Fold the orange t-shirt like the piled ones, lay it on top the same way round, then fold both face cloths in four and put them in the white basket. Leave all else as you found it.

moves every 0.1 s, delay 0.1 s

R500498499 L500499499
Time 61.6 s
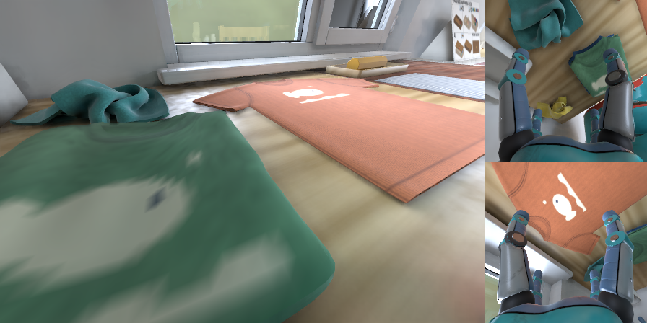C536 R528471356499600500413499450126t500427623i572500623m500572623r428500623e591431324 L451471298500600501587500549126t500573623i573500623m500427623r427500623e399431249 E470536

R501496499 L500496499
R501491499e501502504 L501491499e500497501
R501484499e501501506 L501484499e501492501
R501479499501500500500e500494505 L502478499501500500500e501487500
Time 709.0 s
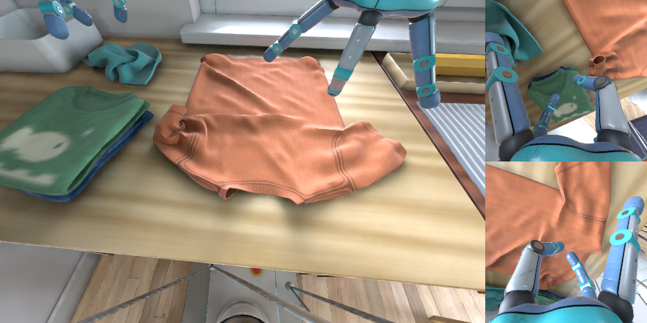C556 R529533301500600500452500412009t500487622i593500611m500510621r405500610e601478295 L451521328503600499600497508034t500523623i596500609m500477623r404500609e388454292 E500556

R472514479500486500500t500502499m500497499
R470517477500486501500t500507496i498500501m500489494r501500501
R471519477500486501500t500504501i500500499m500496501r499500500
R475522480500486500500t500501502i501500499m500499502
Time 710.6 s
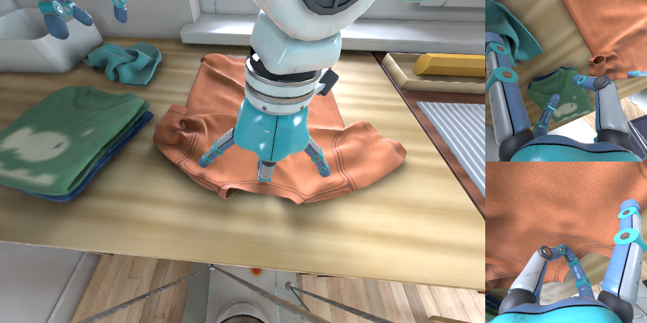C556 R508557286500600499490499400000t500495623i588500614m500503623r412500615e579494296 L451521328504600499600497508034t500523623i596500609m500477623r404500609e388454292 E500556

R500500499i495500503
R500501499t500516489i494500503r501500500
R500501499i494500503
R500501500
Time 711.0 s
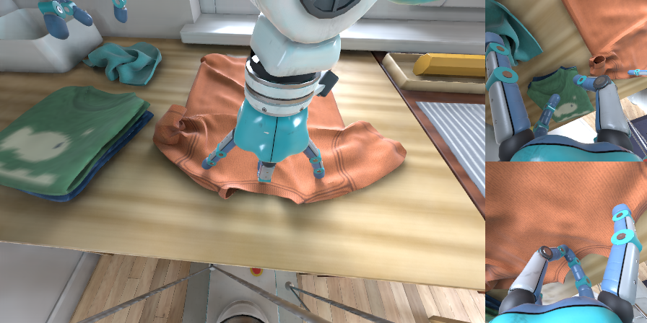C556 R508557286500600499490499400000t500496623i582500618m500503623r416500618e579494296 L451521328504600499600497508034t500523623i596500609m500477623r404500609e388454292 E500556

Ri497500502
Ri497500502r497500498
hold
hold
hold
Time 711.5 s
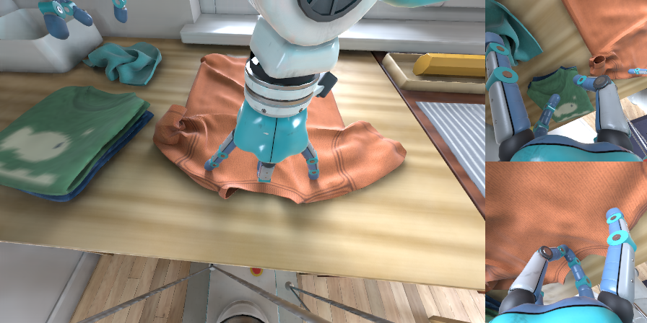C556 R507557286500600499490499400000t500496623i576500622m500503623r419500620e579494296 L451521328504600499600497508034t500523623i596500609m500477623r404500609e388454292 E500556

R500501498
R500501497
R500500494
R500500492
R499500490
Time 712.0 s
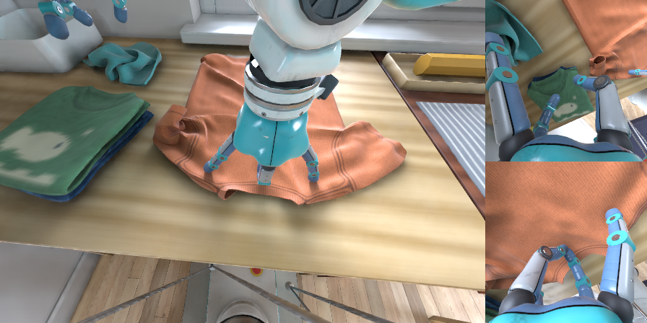C556 R507557285500600499490499400000t500496623i576500622m500503623r418500620e578494296 L451521328504600499600497508034t500523623i596500609m500477623r404500609e388454292 E500556

R499501490
R499500490
R500500489
R499501488
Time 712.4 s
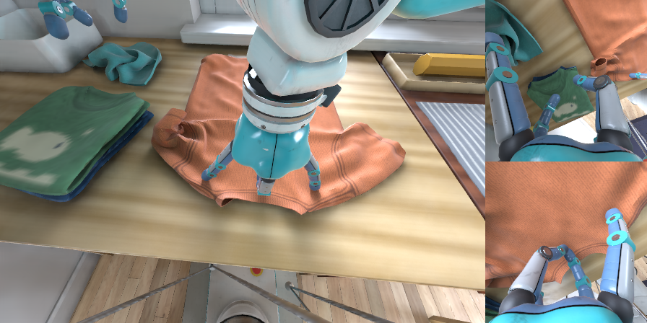C556 R507557281500600500490500400000t500496623i576500622m500503623r418500620e578495296 L451521328504600499600497508034t500523623i596500609m500477623r404500609e388454292 E500556

R499500488
R499500489
R500501490
R500501491
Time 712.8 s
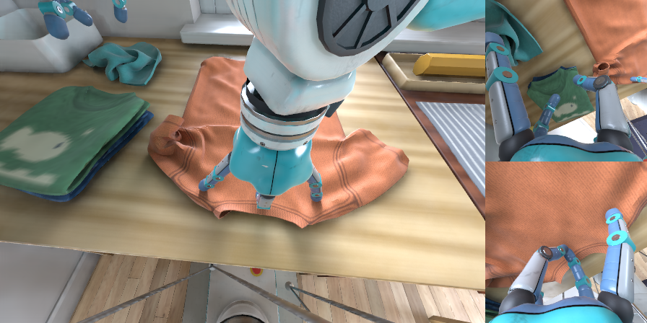C556 R506558277500600500490500400000t500496623i576500622m500503623r418500620e576496295 L451521328504600499600497508034t500523623i596500609m500477623r404500609e388454292 E500556

R500501492
R500501494
hold
hold
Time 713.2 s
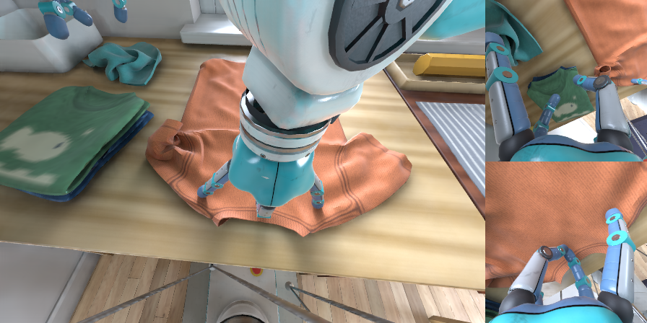C556 R506558275500600500490500400000t500496623i576500622m500503623r418500619e576497295 L451521328504600499600497508034t500523623i596500609m500477623r404500609e388454292 E500556

hold
R500492499t500515490i502500499m500479484r496500498
R500485498t500507495i510500495m500489492r493500495
R500478499t500497499i515500491m500503498r490500492
R501473501t500496500i515500490m500505500r492500494
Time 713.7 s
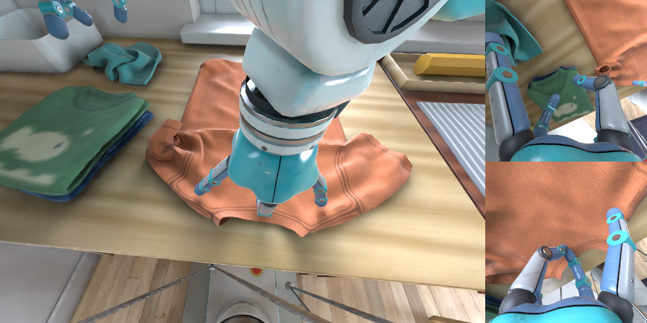C556 R506555275500600499490499400000t500495623i579500621m500503623r415500618e576496296 L451521328504600499600497508034t500523623i596500609m500477623r404500609e388454292 E500556

R501471504501505499500t500492501i512500491m500509501r492500493
R502472506500511499500t500495501m500506501r494500495
R503475509500514500500t500494501m500507501
R504477514500515500500t500497500
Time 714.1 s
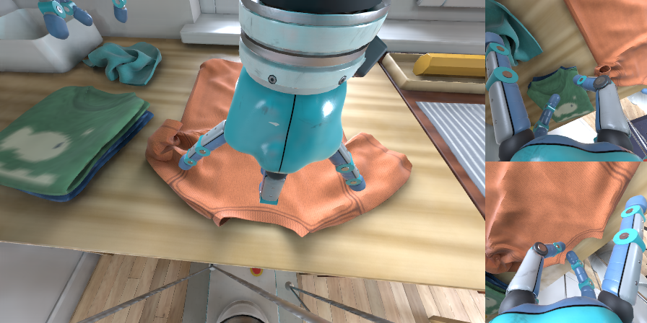C556 R507543276500600500482500402008t500488623i595500610m500510623r406500610e576490298 L451521328504600499600497508034t500523623i596500609m500477623r404500609e388454292 E500556

R506479518500516500500t500495500m500506500
R507481521500516499500t500497500m500504500
R507483522500516499500t500496500m500505500
R507485523500515500500t500497500
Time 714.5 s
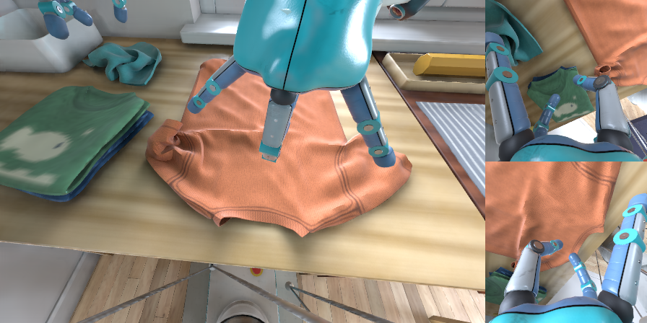C556 R509534284500600500460500408019t500484623i596500609m500516623r404500608e580485299 L451521328504600499600497508034t500523623i596500609m500477623r404500609e388454292 E500556

R508487523500515500500t500496500m500504500
R508488522501516500500t500496500m500503500
R507490521501516500500
R505492519500516500500t500499500
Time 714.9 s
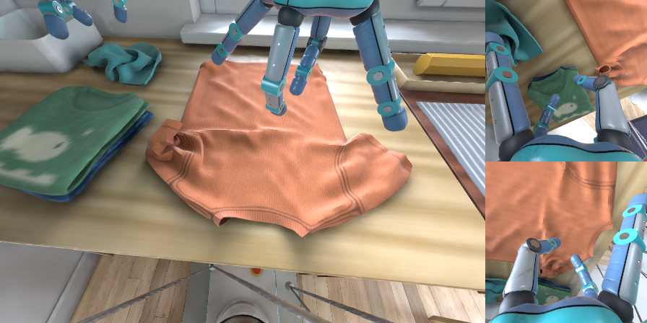C556 R513529294500600500439500420027t500479623i596500609m500520623r404500608e585482299 L451521328504600499600497508034t500523623i596500609m500477623r404500609e388454292 E500556

R506493519500516499500m500501500
R506493518500516500500t500499500m500501500
R506494518500516500500m500501500
R506494519500515500500m500501500
